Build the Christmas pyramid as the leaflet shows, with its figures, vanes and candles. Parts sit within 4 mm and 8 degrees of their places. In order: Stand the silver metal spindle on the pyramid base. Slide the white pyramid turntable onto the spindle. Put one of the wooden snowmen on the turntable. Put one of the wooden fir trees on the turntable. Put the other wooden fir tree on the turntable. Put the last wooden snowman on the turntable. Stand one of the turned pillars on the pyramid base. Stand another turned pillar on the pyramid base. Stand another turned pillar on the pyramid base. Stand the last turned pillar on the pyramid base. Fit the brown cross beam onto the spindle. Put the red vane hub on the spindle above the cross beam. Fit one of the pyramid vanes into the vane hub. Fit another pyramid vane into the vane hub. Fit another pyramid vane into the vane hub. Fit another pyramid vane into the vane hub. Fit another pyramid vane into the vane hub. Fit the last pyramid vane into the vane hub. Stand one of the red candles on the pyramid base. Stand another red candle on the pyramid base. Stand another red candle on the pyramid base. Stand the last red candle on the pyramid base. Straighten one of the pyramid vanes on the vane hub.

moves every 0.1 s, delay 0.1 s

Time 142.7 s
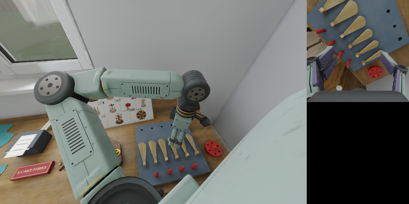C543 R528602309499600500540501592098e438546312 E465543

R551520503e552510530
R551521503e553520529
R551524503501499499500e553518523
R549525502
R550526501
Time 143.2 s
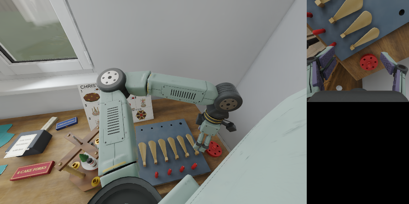C543 R556613310499600499538501593098e467552328 E465543

R548527502
R542526502
R534524502
R523519502
R512513502
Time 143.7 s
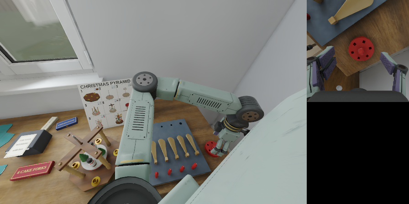C543 R579626311499600500538501593098e492558332 E465543

R504507502
hold
hold
hold
R500506501
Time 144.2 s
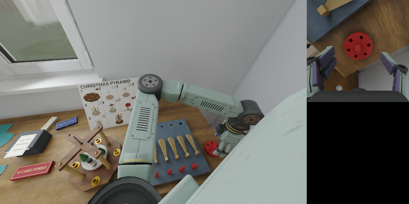C543 R582629311500600500538500593098e495559333 E465543

R500512501
R500517501
R501519501
R500520501
R500520501
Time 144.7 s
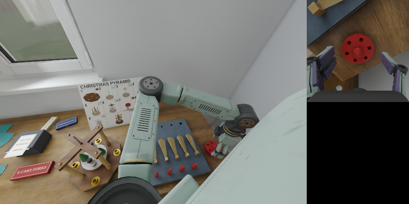C543 R582636312500600500538500593098e496563333 E465543

R500517500
R500513500
R500508500
R500505500
hold
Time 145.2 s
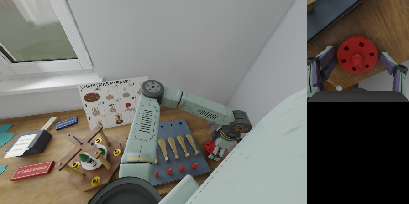C543 R582644312500600500538500593098e496567334 E465543

hold
hold
R500500500500499499477
hold
R500500500500500500500
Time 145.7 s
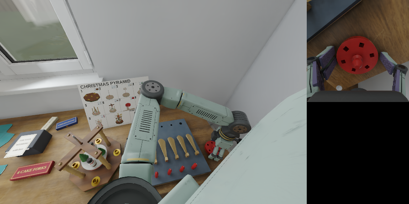C543 R583645312501600500537500593096e496567334 E465543

hold
hold
hold
hold
R500500500500500500492
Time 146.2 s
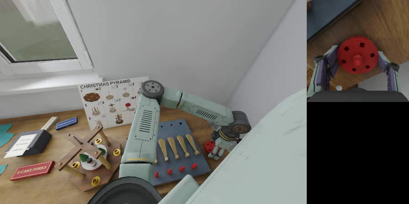C543 R583645312500600500537500593080e496567334 E465543

R500496500
R499489500
R493480500
R483471500
R473466500
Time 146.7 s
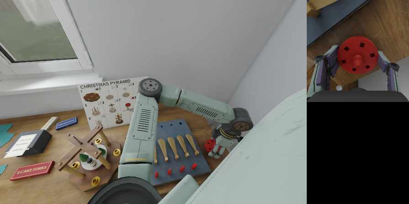C543 R580638312501600500537500593080e494565334 E465543

R464466500
R459467500
R456468500
R454469500499501501500
R454471500e451492486
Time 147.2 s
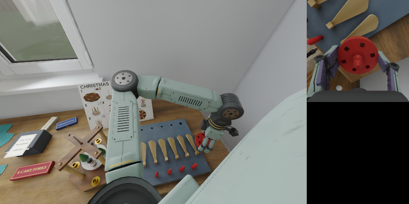C543 R560620312501600501537499593080e473554330 E465543

R454472499e452494483
R453473499e451497480
R452475499500501501500e451498476
R452476498
R451477498499501500500
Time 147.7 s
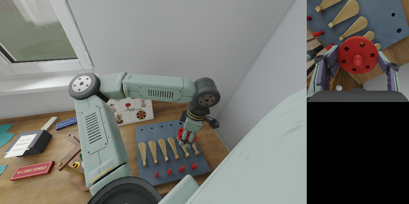C543 R534606311501600501539499592080e447552319 E465543

R450478497499501500500
R450479497499501501500
R448479496499501501500e457497453
R449482495499502501500e460495448
R449483495e463495443
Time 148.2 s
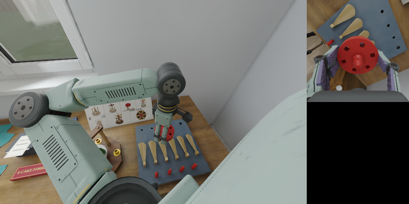C543 R507595309501600500540500592080e422554299 E465543

R448483495500501500500e467494436
R448484494e473489429
R448485493500501501500e479492430
R447485493e486492429
R447486493500501500500e494492431
